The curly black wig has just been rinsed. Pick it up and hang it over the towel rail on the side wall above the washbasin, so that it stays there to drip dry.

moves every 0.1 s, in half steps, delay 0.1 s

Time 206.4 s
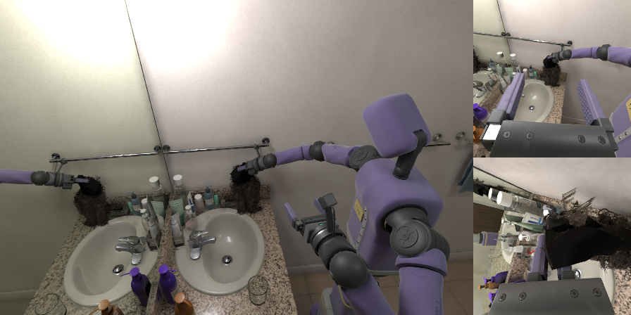C535 R495702507423552535563560549010e583656476 L535616362475507597597507524068e579652291

hold
hold
hold
hold
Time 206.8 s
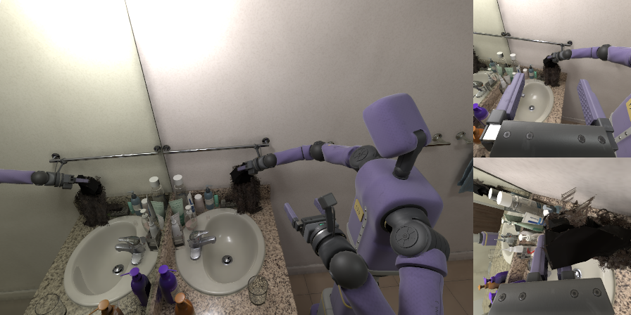C535 R495702507423552535563560549010e583656476 L535616362475507597597507524068e579652291

hold
hold
hold
hold
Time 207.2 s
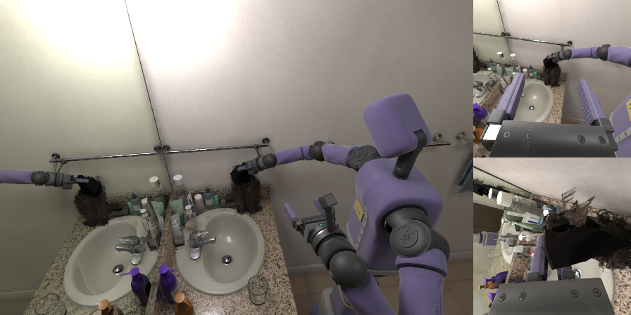C535 R495702507423552535563560549010e583656476 L535616362475507597597507524068e579652291

hold
hold
hold
hold
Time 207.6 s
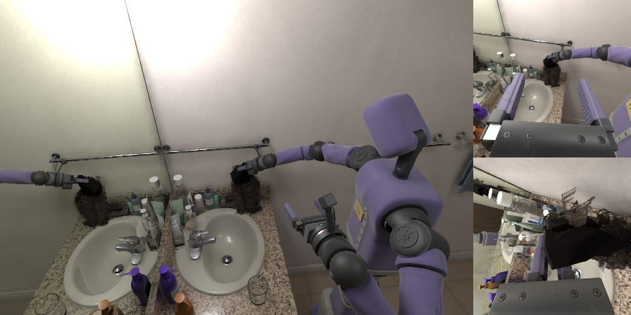C535 R495702507423552535563560549010e583656476 L535616362475507597597507524068e579652291

hold
hold
hold
hold
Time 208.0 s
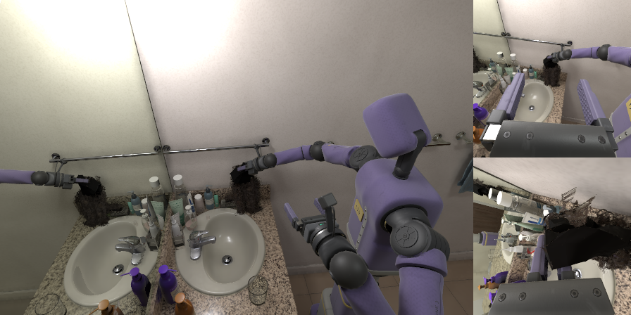C535 R495702507423552535563560549010e583656476 L535616362475507597597507524068e579652291

hold
hold
hold
hold
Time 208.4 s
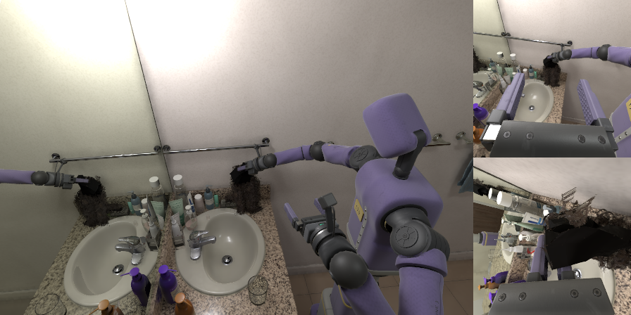C535 R495702507423552535563560549010e583656476 L535616362475507597597507524068e579652291

hold
hold
hold
hold
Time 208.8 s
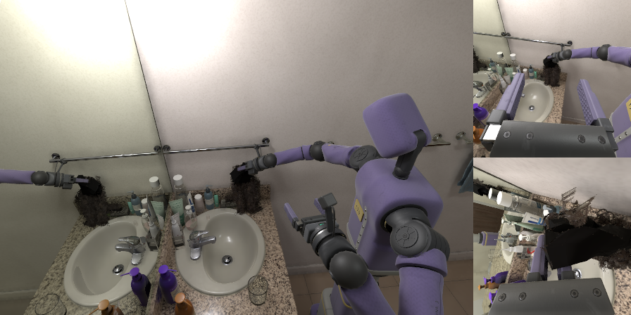C535 R495702507423552535563560549010e583656476 L535616362475507597597507524068e579652291

hold
hold
hold
hold
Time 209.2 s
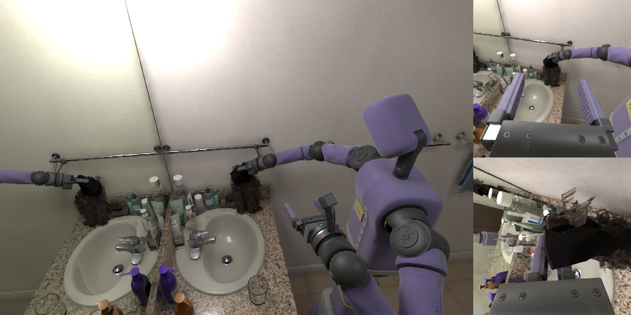C535 R495702507423552535563560549010e583656476 L535616362475507597597507524068e579652291

hold
R505492484496502498500
R506486468490504498500
R508476450484504499500
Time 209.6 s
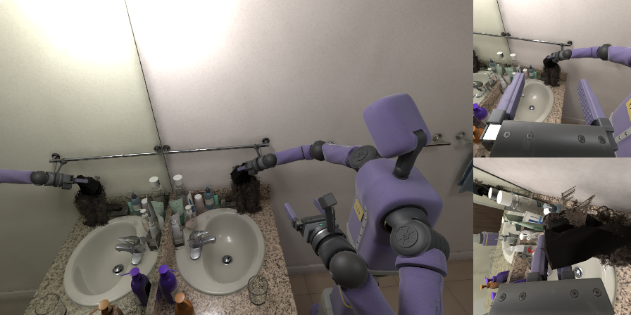C535 R495701506423554535564561546010e583656476 L535616362475507597597507524068e579652291

R507466436478506499500
R509454437476508503500
R507440448478508507500
R506422462481506511500
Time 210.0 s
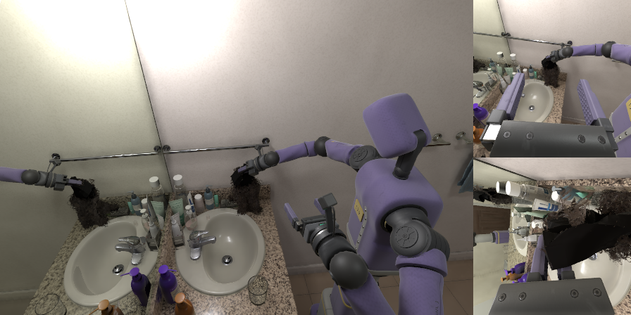C535 R496693493424558530565568533010e587652479 L535616362475507597597507524068e579652291

R505406476483504517500
R503396488487504521500
R502392498489504523500
R502392500491504522500
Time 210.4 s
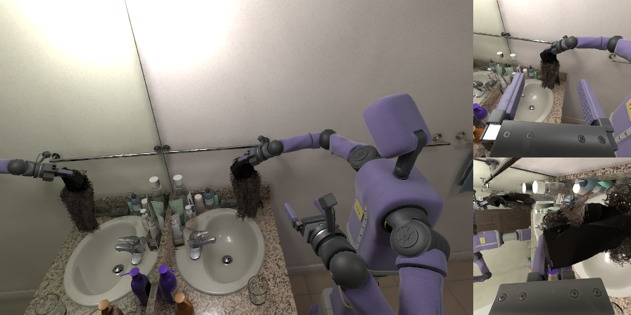C535 R497673489419552526557579522010e591646482 L535616362475507597597507524068e579652291

R504394500493504522500
R502392500491504524500
R502392502491504524500
R504392502491502522500
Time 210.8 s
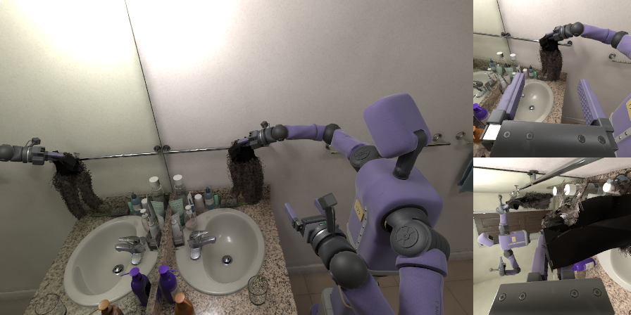C535 R497649490412539526543589514010e594640483 L535616362475507597597507524068e579652291

R504392500493502522500
R504392500493504524500
R504394500491504524500
R504392500491504522500e472490493
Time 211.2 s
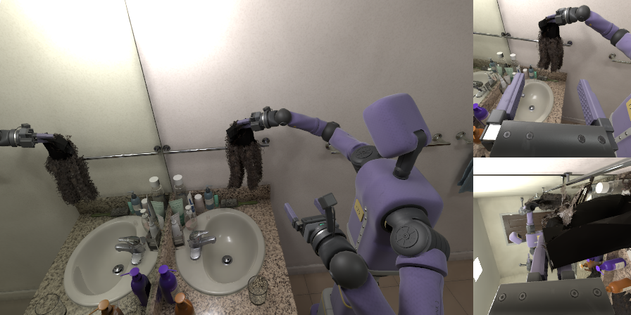C535 R497626491407525526528596508010e593638483 L535616362475507597597507524068e579652291

R506392500493504522500
R506398500493504522500
R506408500493504520500
R504428500495504516500
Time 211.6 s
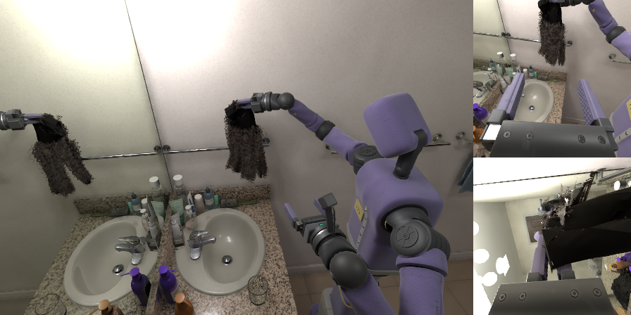C535 R497604491405512527513599501010e586635481 L535616362475507597597507524068e579652291

R504452498497502512500
R504476498
hold
hold
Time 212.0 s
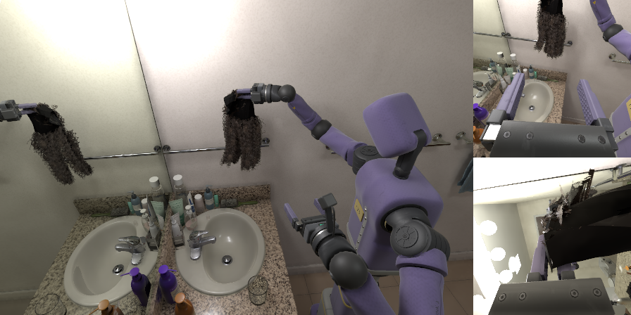C535 R497595491404507528507600498010e582633480 L535616362475507597597507524068e579652291

hold
hold
hold
R502498498
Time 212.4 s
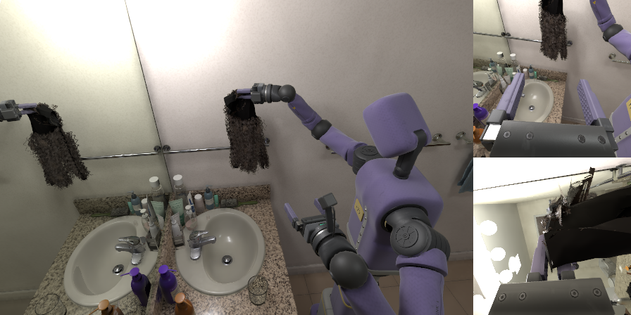C535 R497595492404507528507600498010e582633480 L535616362475507597597507524068e579652291

hold
R504498498
hold
hold
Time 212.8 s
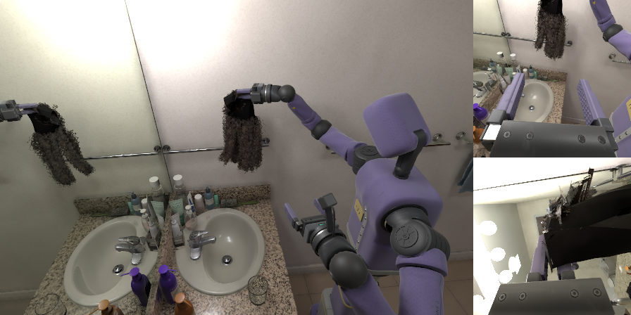C535 R497596492404507528507600498010e582633480 L535616362475507597597507524068e579652291

hold
hold
R504492498 L504494498
R504480498e494484496 L504482498e494484502
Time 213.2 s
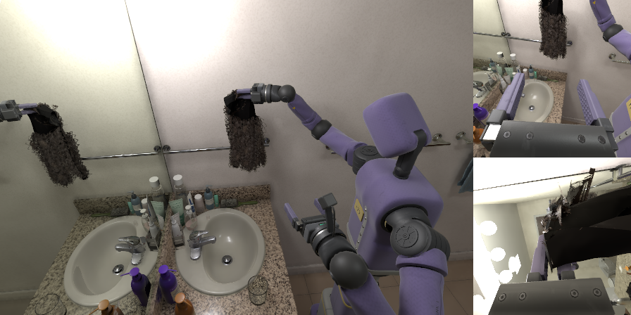C535 R497596492404507528507600498010e582633480 L535616362475507597597507524068e579652291

R504466496e494470496 L504466496e496470502
R504452496e490460494 L504454496e494458502
R504450498e488458495 L504452498e492456502
R504454498e492460496 L504458498e494460502
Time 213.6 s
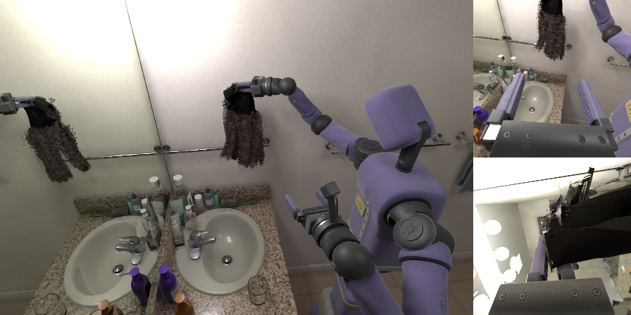C535 R497587492404507528507600498010e581627479 L535608362475507597597508524068e578645291

R504460498e494462496 L504462496e496464502
R504464496e494466496 L504466496e496468504
R504460496e494464496 L504462498e496464504
R504456498e496458498 L504460498e496460502
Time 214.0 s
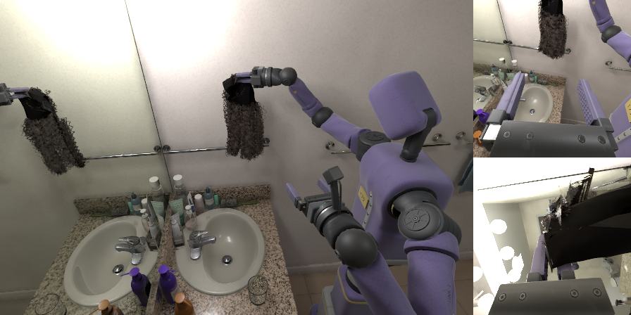C535 R497579492404507528507600498010e580618479 L535599362475507597597507524068e578637291

R504458498e494460496 L504462496e496462502
R504462498e494466496 L504462496e496464502
R504464496e496466498 L504464496e496466502
R504472496e500470500 L504474498e500472502
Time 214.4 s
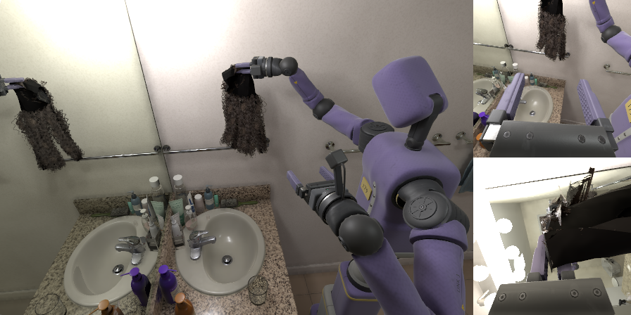C535 R497570492404507528507600498010e580610479 L535591362475507597597507524068e578628291

Re500482500 L504488498e502484504
hold
R504496498
hold
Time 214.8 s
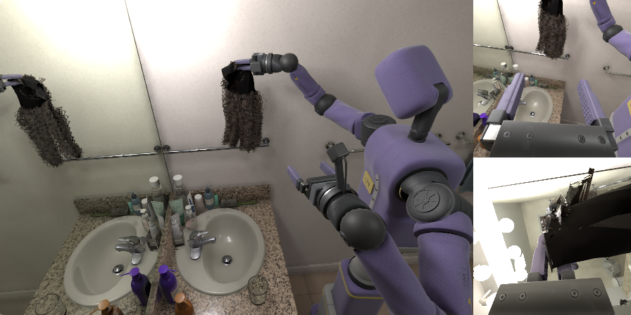C535 R497568492404507528507600498010e582605479 L535589362475507597597507524068e579624291

R504496496 L504498496
hold
hold
hold
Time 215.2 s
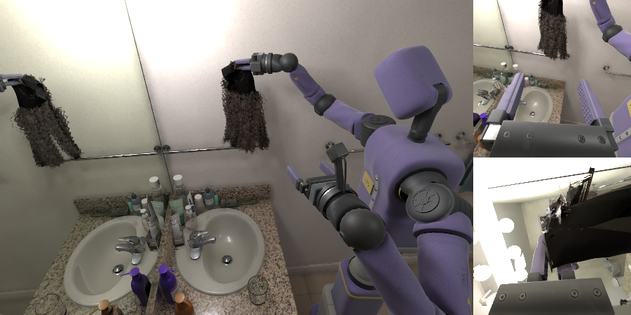C535 R497568492404507528507600498010e581606479 L535588362475507597597507524068e579624291

R505496512500500502500
R503496530
R502496544500498504500
R503496552
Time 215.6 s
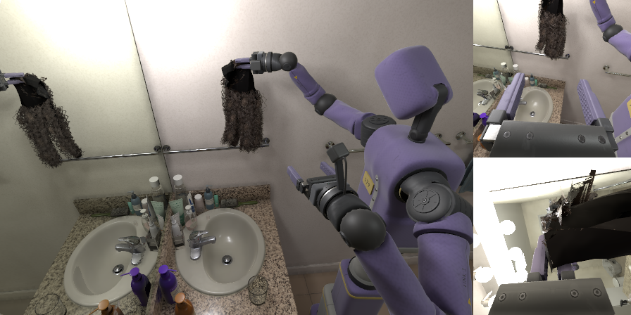C535 R497568496404506528506600498010e582605479 L535588362475507597597507524068e579624291

R503496554
R503496554502498504500
R503496554
R505496552
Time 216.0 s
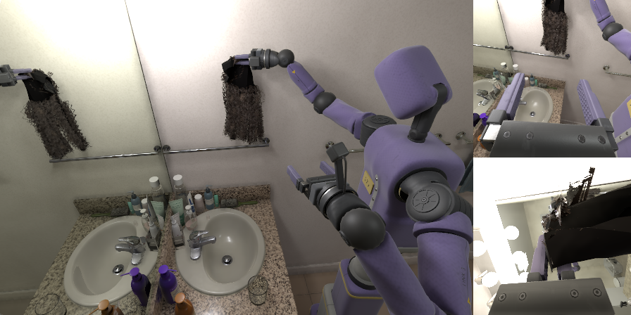C535 R497568510403504526504600499010e581604479 L535588362475507597597507524068e579624291

R504496544500500502500
R504496532
R503496514500500502500
R504496500
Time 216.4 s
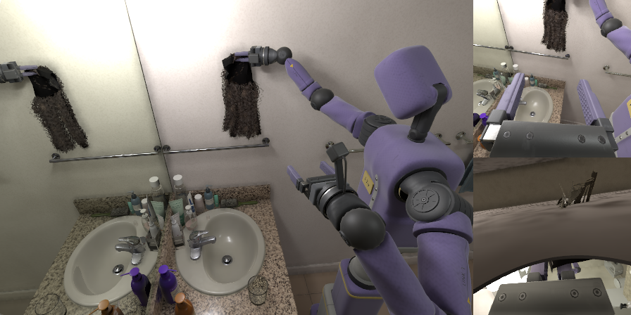C535 R496568519403504525503600499010e577599477 L535588362475507597597507524068e579624291

hold
hold
hold
hold
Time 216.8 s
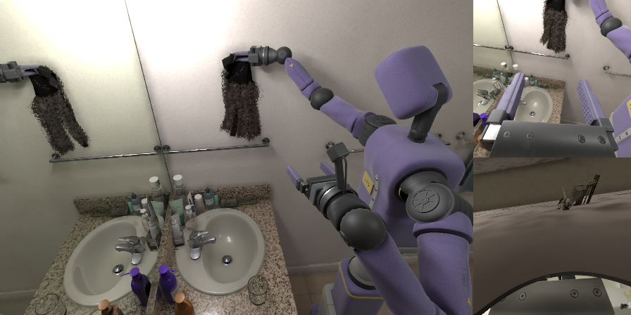C535 R496568519403503525503600498010e577598476 L535588362475507597597507524068e579624291

hold
R506498494
hold
hold
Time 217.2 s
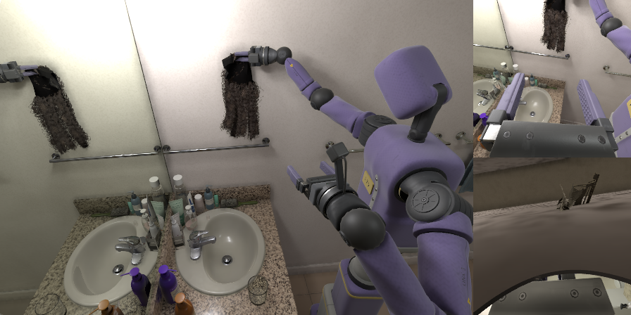C535 R496568519403504525503600499010e577598476 L535588362475507597597507524068e579624291

hold
hold
hold
hold
